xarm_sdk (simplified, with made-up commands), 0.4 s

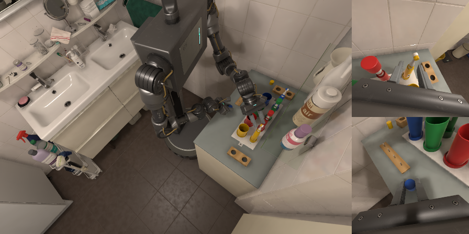R 357 36 35, 47 55 -69, 76 -65 0, 25. L 544 -95 198, 63 -47 -62, -60 -80 0, 36. Base. Camera 470 -590 1093, -34 34 -88, 87 47 -16
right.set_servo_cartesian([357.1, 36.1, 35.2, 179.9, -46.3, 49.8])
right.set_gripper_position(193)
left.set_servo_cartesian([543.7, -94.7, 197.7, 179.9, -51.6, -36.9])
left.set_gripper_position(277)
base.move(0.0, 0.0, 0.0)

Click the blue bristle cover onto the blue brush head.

right.set_servo_cartesian([401.0, 50.8, 70.6, 179.8, -46.3, 50.6])
right.set_gripper_position(118)
left.set_servo_cartesian([523.0, -5.0, 244.4, 180.2, -50.0, -25.8])
left.set_gripper_position(377)
base.move(0.1, 0.0, 0.0)
